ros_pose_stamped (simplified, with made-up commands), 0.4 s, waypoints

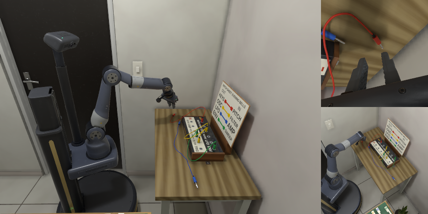R 601 10 118, 40 27 -88, -40 91 10, 26. Base. Camera 19 -983 696, 39 80 -46, 90 -43 3
pose: {position: {x: 0.6014, y: 0.0099, z: 0.1179}, orientation: {x: -0.189, y: 0.950, z: 0.098, w: 0.228}}
gripper: {position: 0.0265}
base: {forward: 0.0000, left: 0.0000, turn_left: 0.000}

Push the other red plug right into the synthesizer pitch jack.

pose: {position: {x: 0.6173, y: 0.0280, z: 0.0815}, orientation: {x: -0.303, y: 0.923, z: 0.083, w: 0.223}}
